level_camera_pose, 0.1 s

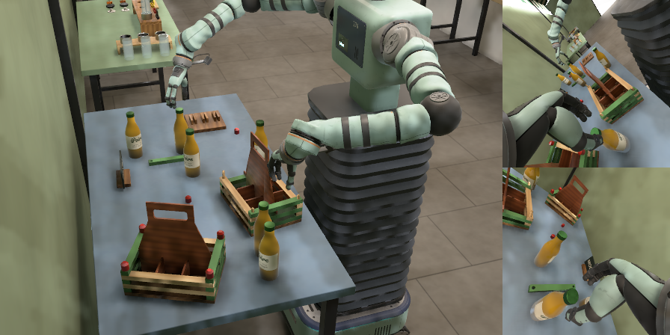R -251 823 1689, 0 100 0, -48 0 -88, 54, tips 13 6 105, 18 72 105, 3 73 106. L 73 776 1139, 0 100 0, 54 0 -84, 34, tips 13 -16 105, 18 -62 106, 4 -63 106. Base. Camera 1019, 0 54 84, 100 1 0
R437706672500600500452500412054t500500500i500500500m500500500 L518694535500600500554500416034t500500500i500500500m500500500 B500500500

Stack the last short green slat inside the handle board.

R437707672500600500452500412052t500503500i500498500m500497500
